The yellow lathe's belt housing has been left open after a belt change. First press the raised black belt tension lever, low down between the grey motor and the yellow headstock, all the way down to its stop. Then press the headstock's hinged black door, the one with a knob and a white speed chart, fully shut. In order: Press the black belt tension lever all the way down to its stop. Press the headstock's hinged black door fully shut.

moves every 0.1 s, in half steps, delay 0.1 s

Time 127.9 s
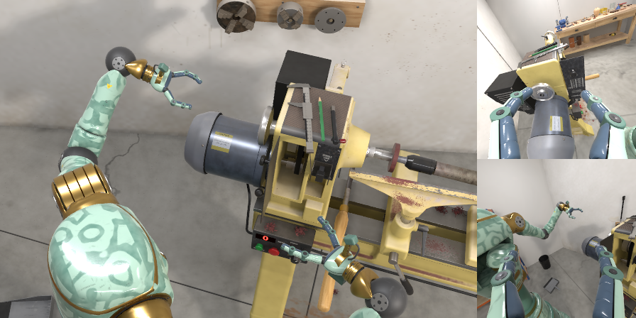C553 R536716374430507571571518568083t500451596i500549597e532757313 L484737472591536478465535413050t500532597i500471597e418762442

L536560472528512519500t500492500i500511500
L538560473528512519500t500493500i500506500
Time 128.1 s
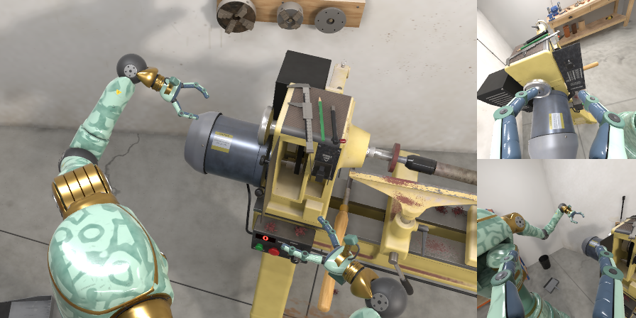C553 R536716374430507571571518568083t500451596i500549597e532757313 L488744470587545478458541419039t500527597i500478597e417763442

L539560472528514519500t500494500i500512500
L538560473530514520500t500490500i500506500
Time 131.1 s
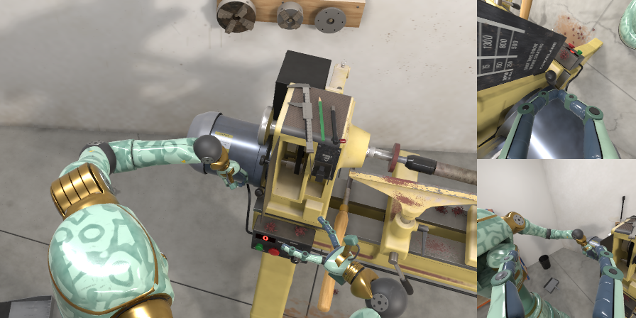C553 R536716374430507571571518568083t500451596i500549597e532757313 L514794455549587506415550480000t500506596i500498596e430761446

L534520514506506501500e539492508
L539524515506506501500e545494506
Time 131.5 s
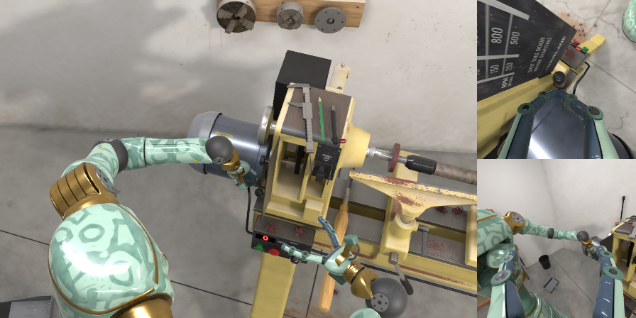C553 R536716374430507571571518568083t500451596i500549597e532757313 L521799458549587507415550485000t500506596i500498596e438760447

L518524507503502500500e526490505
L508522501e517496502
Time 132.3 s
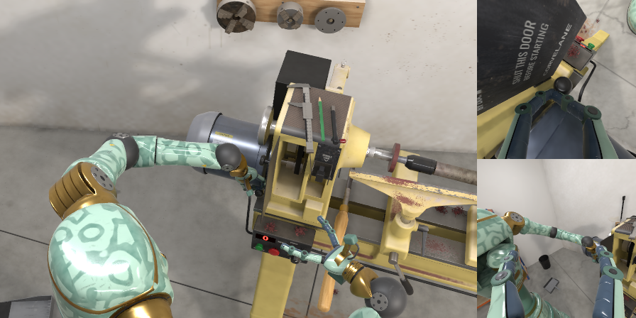C553 R536716374430507571571518568083t500451596i500549597e532757313 L524806459549587508414550487000t500499591i500495597e441758449

L498534481t500487491i500534469e509502498
R499498498 L494534489t500490494i500528478e508502497
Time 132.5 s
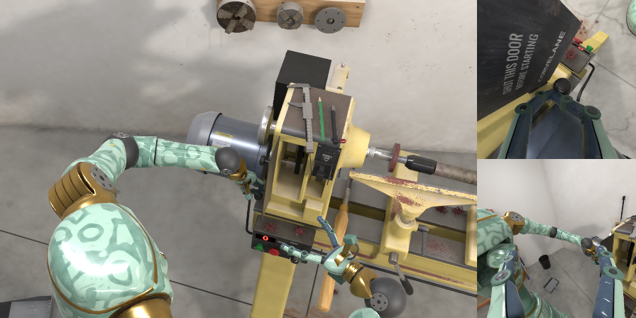C553 R536716373430507571571518568083t500451596i500549597e532757313 L524809456549587508414550488000t500499591i500496596e441758449

L492532493t500494498i500523486e508504497
L493532498t500506505i500498501e509504495
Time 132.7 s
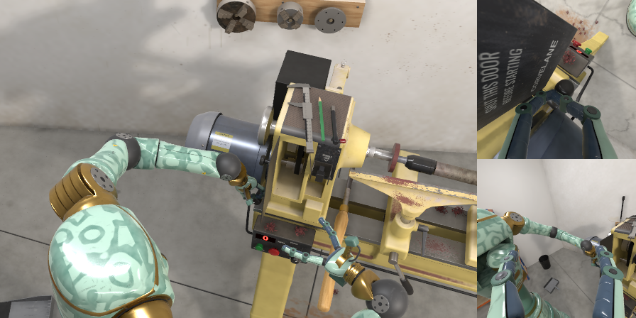C553 R536716373430507571571518568083t500451596i500549597e532757313 L524812455549587508414550488000t500499591i500496596e442758448

L496528501e509504495
L497520500t500505505
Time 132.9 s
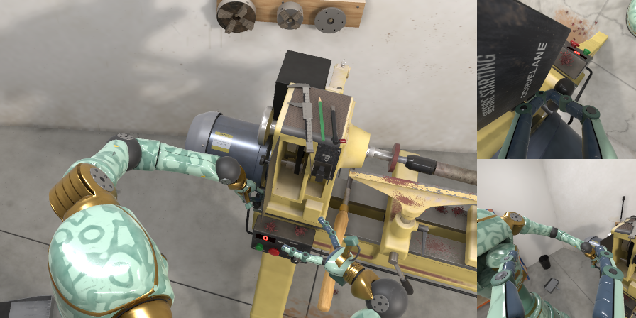C553 R536716374430507571571518568083t500451596i500549597e532757313 L524815455549587508414550487000t500500593i500494598e443758448

L498512497t500503502i500509496
Lt500493496i500529481
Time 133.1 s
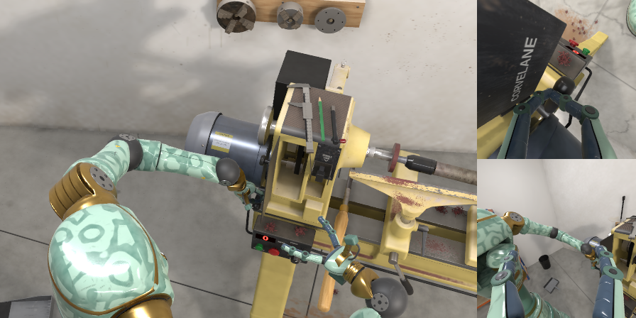C553 R536716374430507571571518568083t500451596i500549597e532757313 L523817455549587508414550487000t500497592i500491598e443758448

Lt500490492i500535472
Lt500495497i500529481
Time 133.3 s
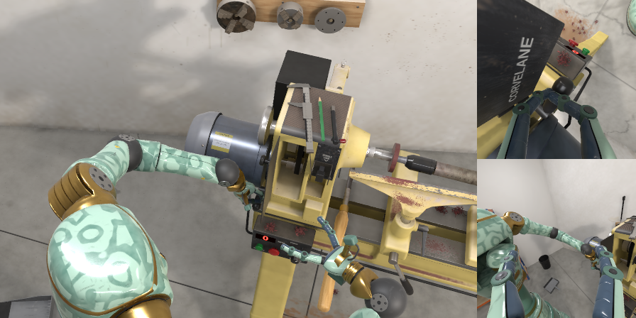C553 R536716374430507571571518568083t500451596i500549597e532757313 L524817455549587508414550487000t500496591i500493598e443758448

Lt500498500i500523486
L495504496t500501501i500520489
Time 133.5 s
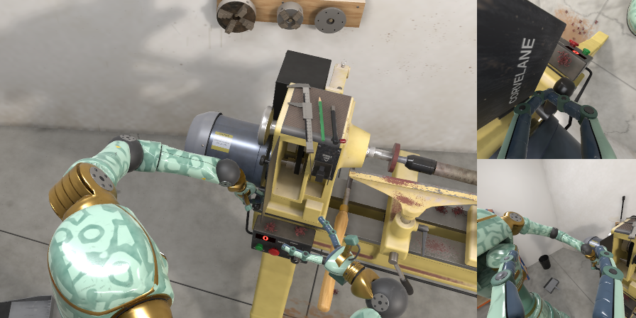C553 R536716374430507571571518568083t500451596i500549597e532757313 L524817455549587508414550487000t500496591i500493598e443758448

L493498498t500504503i500515493
L491490495
L488474491
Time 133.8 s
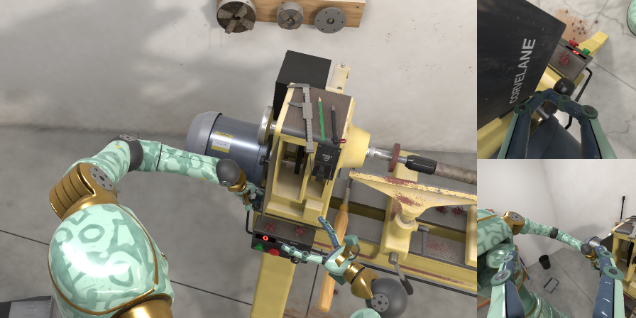C553 R536716374430507571571518568083t500450596i500549597e532757313 L524816455549587508414550487000t500498592i500493598e442758448

L486462485503500498500
L486456475508498497500t500498500i500514493
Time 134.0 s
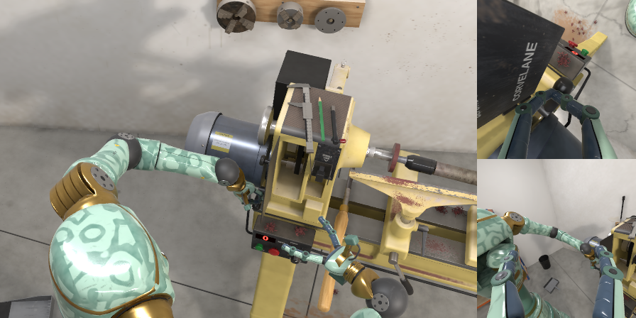C553 R536716374430507571571518568083t500450596i500549597e532757313 L523813454549587508414550487000t500500593i500495597e440756449

L491460466509496495500t500497499i500515492
L505468464508498497500t500496498i500516490
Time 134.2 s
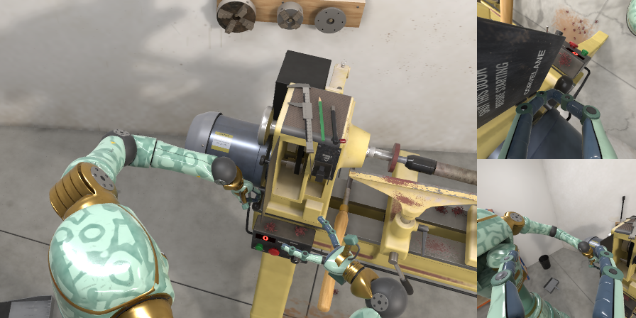C553 R536716374430507571571518568083t500451596i500549597e532757313 L521809451550586511415551488000t500500593i500496598e438756450

L517478467508498497500t500495498i500518489
L529488472508498497500t500494498i500520488
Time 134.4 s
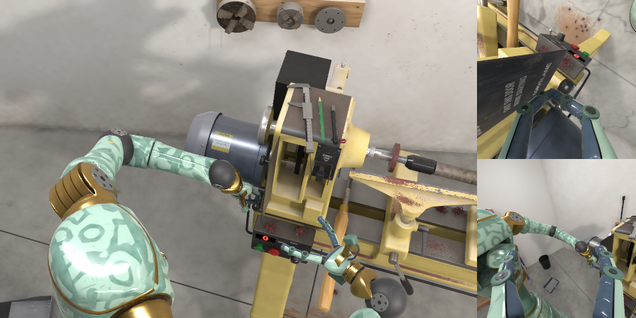C553 R536716374430507571571518568083t500450596i500549597e532757313 L522806448551585514416553489000t500500593i500496598e439757449

L534494479509498498500t500493497i500521487
L538496483510496497500t500501501i500509495
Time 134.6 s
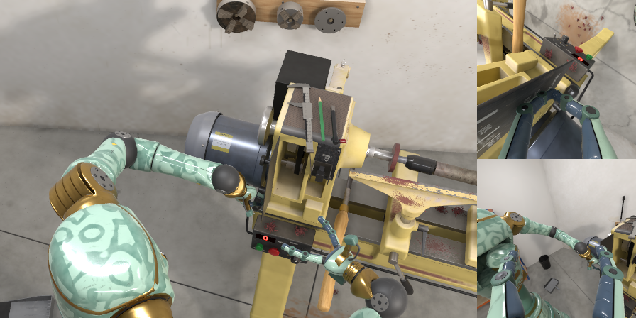C553 R536716374430507571571518568083t500451596i500549597e532757313 L526805445552584517416554490000t500500593i500496598e443758448

L539498488513496497500t500502501i500508496
L539498495513496497500t500503501
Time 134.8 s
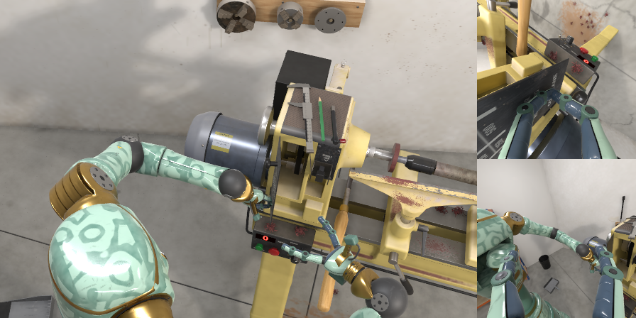C553 R536716374430507571571518568083t500451596i500549597e532757313 L530805444552582521417555491000t500500594i500495598e447760446

L540498502514496499500i500508496
L539500508514494499500t500501500
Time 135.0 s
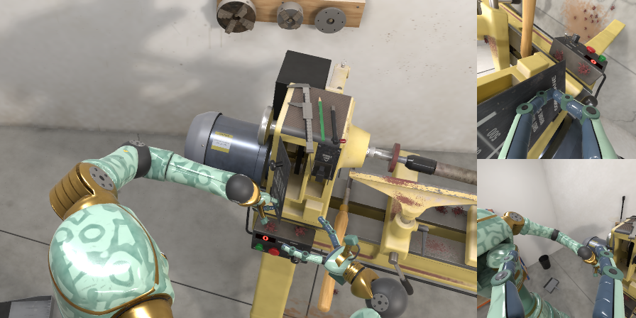C553 R536716374430507571571518568083t500450596i500549597e532757313 L535805444553581526417556492000t500502594i500496598e452761444

L537500512516494498500i500507496e547492489
L533498517516494501500e548482496
